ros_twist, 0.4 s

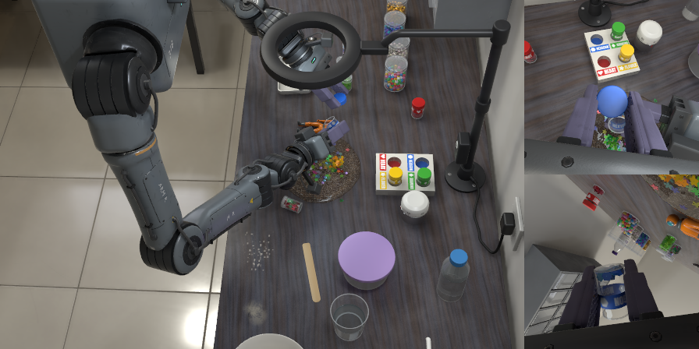R 385 98 111, 59 78 -23, -67 30 -68, 28. L 383 119 201, 64 -29 -71, -41 -91 0, 31. Base. Camera 421 -1015 1498, -12 57 -81, 99 10 -8

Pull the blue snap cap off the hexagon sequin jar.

right_twist: {linear: {x: -0.049, y: -0.023, z: -0.039}, angular: {x: -1.07, y: -1.41, z: 0.41}}
right_gripper: {position: 0.000}
left_twist: {linear: {x: 0.001, y: 0.002, z: 0.001}, angular: {x: 0.00, y: 0.00, z: 0.00}}
left_gripper: {position: 0.000}
cmd_vel: {linear: {x: 0.000, y: 0.000}, angular: {z: 0.000}}
